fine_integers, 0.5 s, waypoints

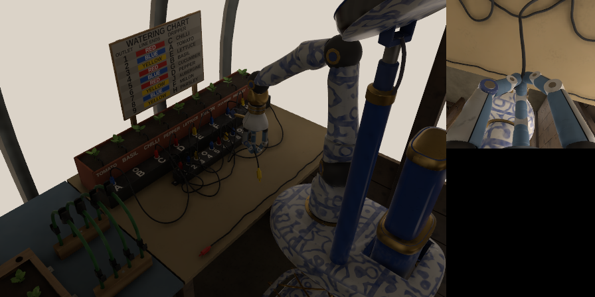R 384 -2 147, -6 12 -99, -29 -95 -10, 0, tips 0 -6 147, 8 6 148, -6 5 147. Base. Camera -322 887 1037, 55 -57 -62, -73 -68 -1
38423,-215,14655,-29927,4312,1127,0,0,-582,14699,808,568,14832,-599,478,14675,0,0,0

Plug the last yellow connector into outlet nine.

38134,10437,8367,-27496,11269,2217,203,0,621,14081,-862,-500,13751,841,-468,13746,-9,0,-3
